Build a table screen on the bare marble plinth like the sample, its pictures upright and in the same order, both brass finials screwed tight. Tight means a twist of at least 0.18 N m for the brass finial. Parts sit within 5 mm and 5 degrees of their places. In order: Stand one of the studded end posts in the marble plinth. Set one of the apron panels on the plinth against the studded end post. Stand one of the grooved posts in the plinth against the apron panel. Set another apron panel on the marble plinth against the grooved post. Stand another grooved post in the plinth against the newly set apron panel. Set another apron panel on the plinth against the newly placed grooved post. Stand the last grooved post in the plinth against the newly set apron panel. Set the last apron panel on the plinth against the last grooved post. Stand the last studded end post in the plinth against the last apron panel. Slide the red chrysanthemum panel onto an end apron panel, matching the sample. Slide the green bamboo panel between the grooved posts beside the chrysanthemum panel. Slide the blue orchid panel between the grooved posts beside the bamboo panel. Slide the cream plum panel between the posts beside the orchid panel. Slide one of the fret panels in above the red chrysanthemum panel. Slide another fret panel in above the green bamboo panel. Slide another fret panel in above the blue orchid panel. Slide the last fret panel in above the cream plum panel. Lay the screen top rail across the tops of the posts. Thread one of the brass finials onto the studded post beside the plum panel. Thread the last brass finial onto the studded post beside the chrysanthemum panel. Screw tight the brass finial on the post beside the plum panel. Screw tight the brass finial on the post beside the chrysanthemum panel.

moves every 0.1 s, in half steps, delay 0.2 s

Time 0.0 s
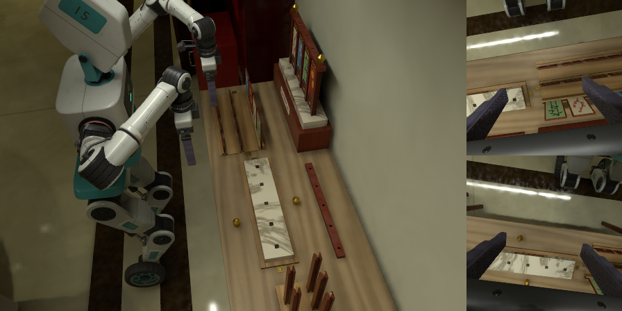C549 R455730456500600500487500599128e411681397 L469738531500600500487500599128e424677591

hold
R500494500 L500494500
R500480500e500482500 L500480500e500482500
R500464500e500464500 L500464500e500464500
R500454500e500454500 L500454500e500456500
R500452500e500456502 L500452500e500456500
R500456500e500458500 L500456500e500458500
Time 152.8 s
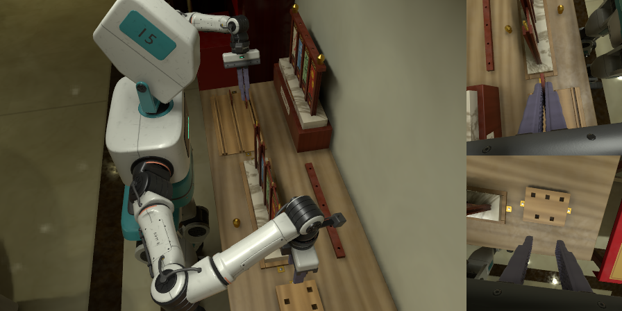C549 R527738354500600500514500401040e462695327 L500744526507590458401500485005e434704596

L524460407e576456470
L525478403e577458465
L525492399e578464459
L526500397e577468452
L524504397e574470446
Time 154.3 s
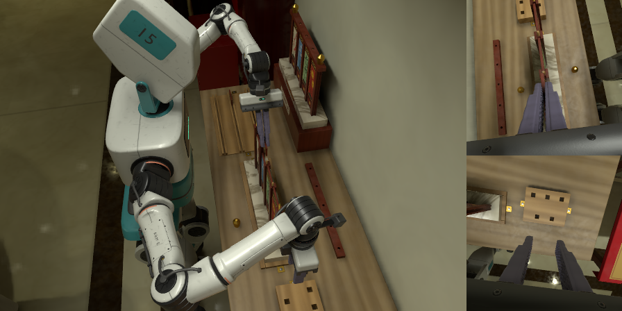C549 R527738354500600500514500401040e461695327 L514739462507590457401500485005e484682562

L501508494
L500516488
L500520490
L501522496
L500518500
L500512500
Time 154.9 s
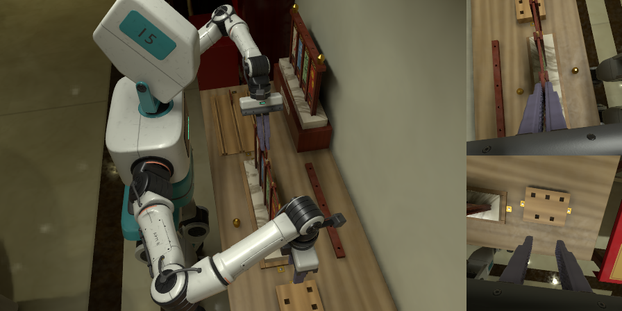C549 R527738354500600500514500401040e461695327 L514742461507590457401500485005e486684561

L500508500
L500508500
hold
hold
hold
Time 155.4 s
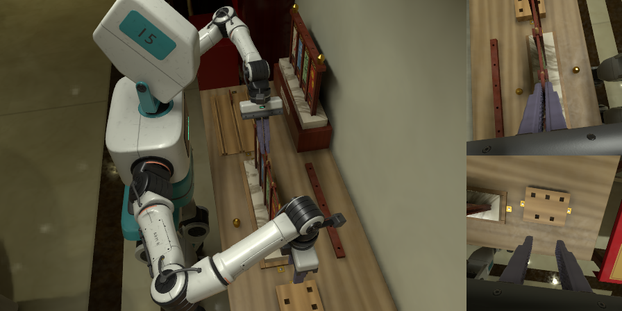C549 R527738354500600500514500401040e461695327 L514745461507590457401500486005e486685561

L500510500
L500522500
L500532500
L500536500
L500532500
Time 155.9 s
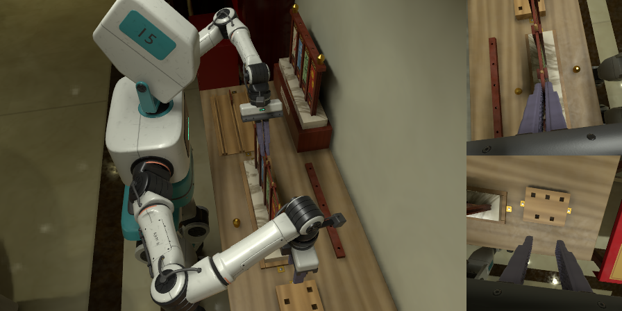C549 R527738354500600500514500401040e461695327 L514750461507590457401500485005e487686561

L500522500
L500512500
hold
hold
L500502500500500500517
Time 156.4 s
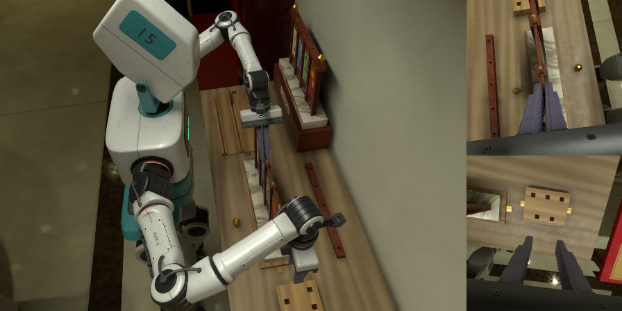C549 R527738354500600500514500401040e461695327 L514754461507590457401500485005e487689561

hold
hold
L500500500
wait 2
L500492500
L502480502e494484499
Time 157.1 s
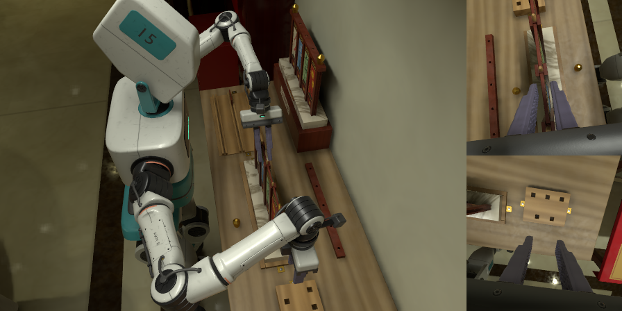C549 R527738354500600500514500401040e461695327 L514755461507590457401500485022e487689561

L501458504
L499434506
L492426523
L485438552
L478462579
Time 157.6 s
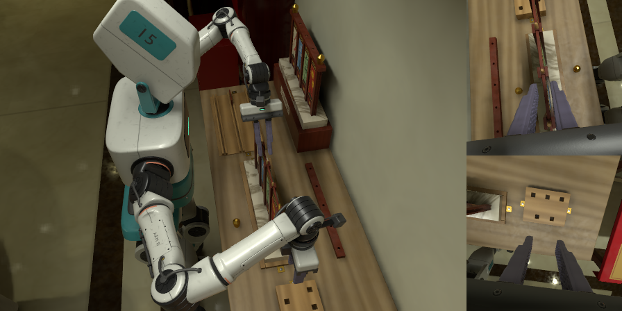C549 R527738354500600500514500401040e462695327 L514744462507590457401500485022e484683563

L473488597
L472502603e424524574
L470506604
L470508604
L472514605
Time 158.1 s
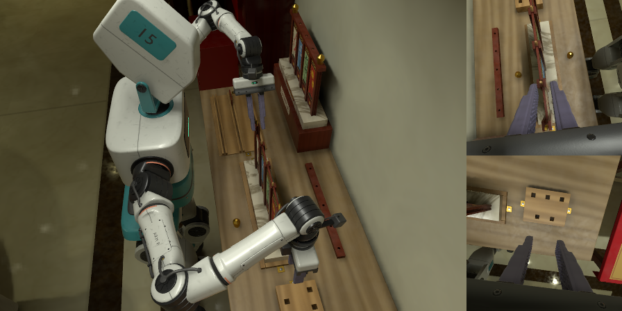C549 R527738354500600501514501401040e462695327 L508737486507590456401501485022e465688582

L474522603502500502503
L475532601
L477542598
L478550594
L480556592
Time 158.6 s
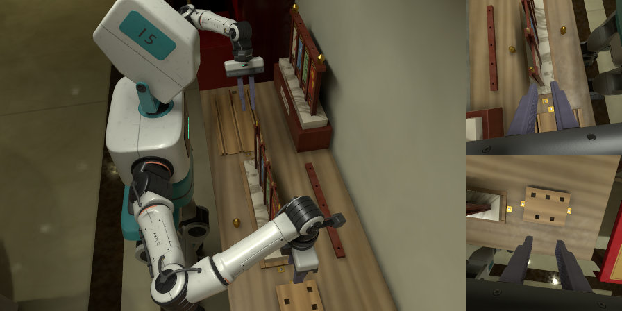C549 R527738354500600501514501401040e462695327 L501743514507590456401500485025e441701594

L480558592
L480558590
L480556590
L480556590
L482558590
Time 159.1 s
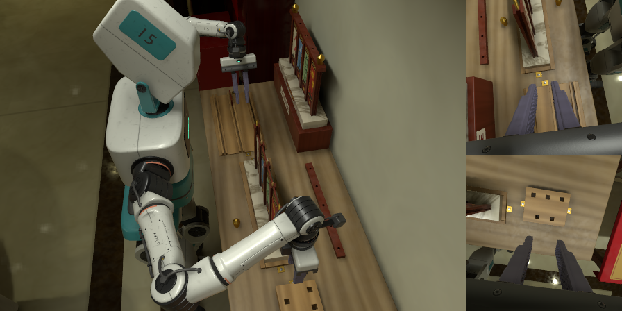C549 R527738354500600501514501401040e461695327 L496758539506590456401500485025e421709596

L482558590e459514493
L480556590e467512492
L480556590e479510494
L482556590
L482558590
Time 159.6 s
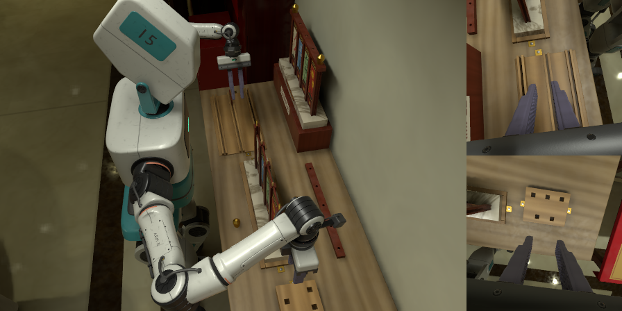C549 R527738354500600501514501401040e462695327 L491773563506590456401500485025e411712595

L480556590
L480556590
L480556590
L483554586
L484550580
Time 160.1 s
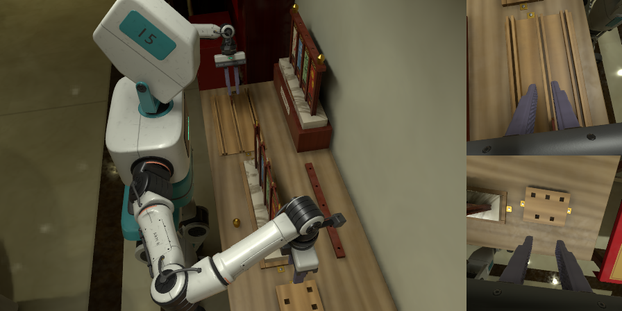C549 R527738354500600501514500401040e461695327 L486789588506590456401500485025e412712595

L487542565
L491528543
L496514524
hold
hold
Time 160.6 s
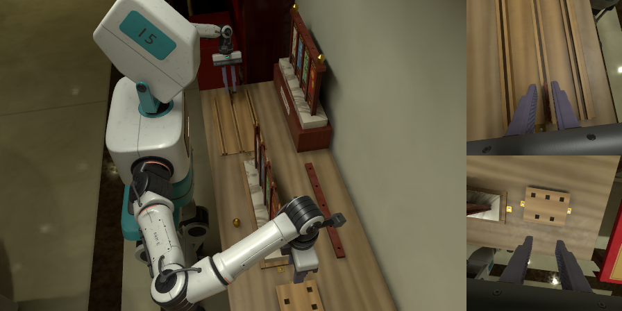C549 R527738354500600500514500401040e461695327 L482799605506590456401500485025e419711596

L500500500
hold
L500506500
L498516500
L498530500
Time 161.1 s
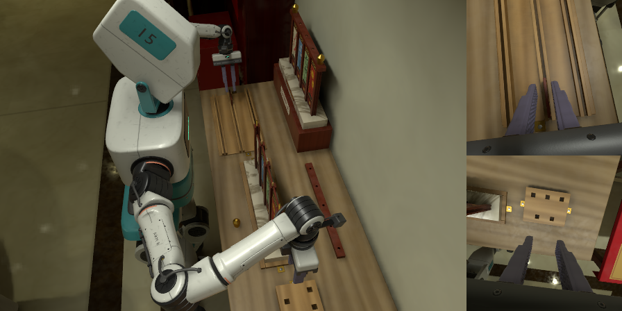C549 R527738354500600500514500401040e461695327 L482800606506590457401500485025e420711596

L500544500
L500546500
L500536500
L500522500
hold
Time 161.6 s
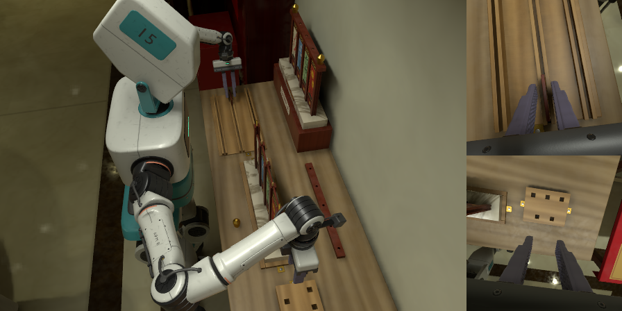C549 R527738354500600500514500401040e462695327 L482810606506590457401500485025e425712597

L500502500
hold
hold
L500500500500500500475
hold
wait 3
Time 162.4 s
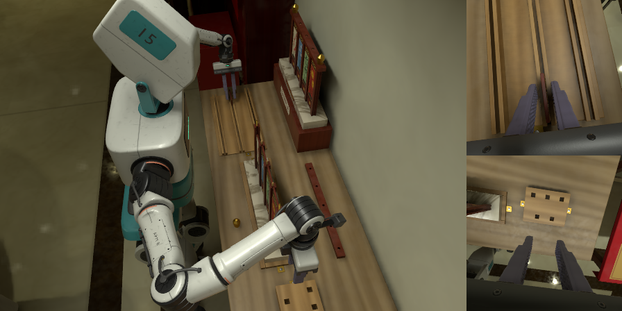C549 R527738354500600500514500401040e462695327 L482811606506590457401500485023e426712596

hold
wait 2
L500494500
L500480500
L501458496
L502432490
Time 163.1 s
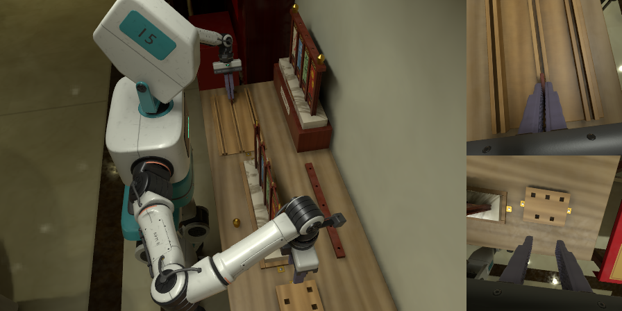C549 R527738354500600500514500401040e461695327 L482811606506590457401500485005e425712597

L506420475
L513422449
L517428426e461506491
L521434414e468508495
L521438412
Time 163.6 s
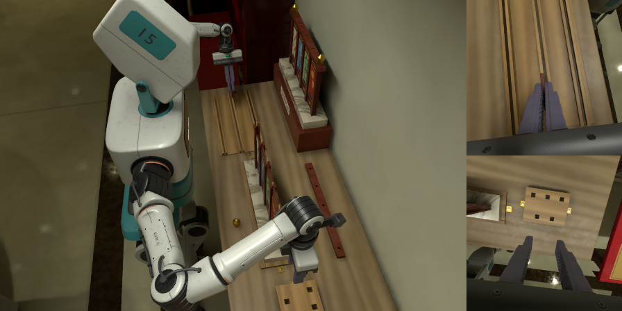C549 R527738354500600500514500401040e462695327 L484792598506590458401500485005e415711596

L521442412
L521440412
L521440410
L521440410
L521440412
